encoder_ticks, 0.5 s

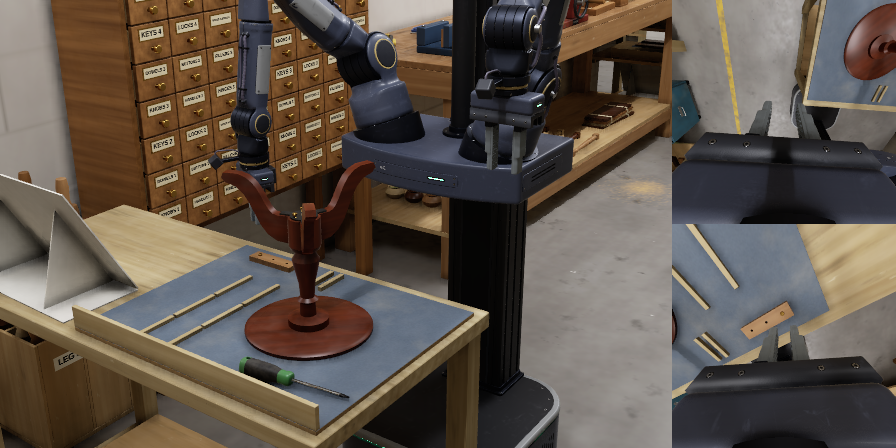R joints 4 46 -24 121 -14 9 20, 352 -302 114, 0 0 -100, -43 -91 0, 17. L joints -3 17 -20 94 -15 65 -10, 439 355 379, 0 0 -100, -1 -100 0, 34. Torso joints 578. Base. Camera 1725 1027 848, -72 -58 -37, -62 79 -3
2089,2567,1780,3426,1886,2152,2270,17,2011,2239,1820,3123,1877,2784,1932,34,578,0,0,2048

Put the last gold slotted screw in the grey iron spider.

2134,2695,1794,3375,1856,2066,2230,17,2010,2238,1820,3123,1877,2784,1932,34,578,0,0,2048
